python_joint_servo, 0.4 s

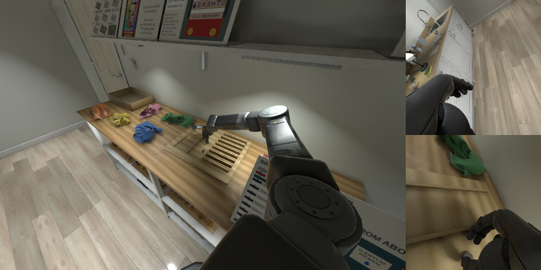R joints 80 63 -107 69 59 -39 61, 540 -546 36, 0 0 -100, 84 -54 0, 28, tips 15 26 124, 24 68 125, 6 69 125, -10 40 67, -21 39 60. L joints 100 94 -61 141 83 -105 70, 276 381 344, 0 0 -100, -87 -50 0, 96, tips 15 12 123, 21 -106 124, 4 -106 125, -13 -107 122, -28 -104 102. Torso joints 378. Base. Head -43 39. Camera 54 -59 622, 57 -53 -62, -68 -73 0
right.servo_j([1.394, 1.105, -1.873, 1.206, 1.036, -0.674, 1.070])
right.gripper.move(0.028)
right.move_thumb(0.015, 0.026, 0.124)
right.move_index(0.024, 0.068, 0.125)
right.move_middle(0.006, 0.069, 0.125)
right.move_ring(-0.010, 0.040, 0.067)
right.move_little(-0.021, 0.039, 0.060)
left.servo_j([1.740, 1.645, -1.062, 2.465, 1.453, -1.833, 1.230])
left.gripper.move(0.096)
left.move_thumb(0.015, 0.012, 0.123)
left.move_index(0.021, -0.106, 0.124)
left.move_middle(0.004, -0.106, 0.125)
left.move_ring(-0.013, -0.107, 0.122)
left.move_little(-0.028, -0.104, 0.102)
torso.move(0.378)
base.move(0.000, 0.000, 0.000)
head.move(-0.753, 0.673)

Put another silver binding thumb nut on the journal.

right.servo_j([1.410, 1.160, -1.866, 1.285, 1.005, -0.701, 1.089])
right.move_thumb(0.015, 0.025, 0.124)
head.move(-0.751, 0.672)
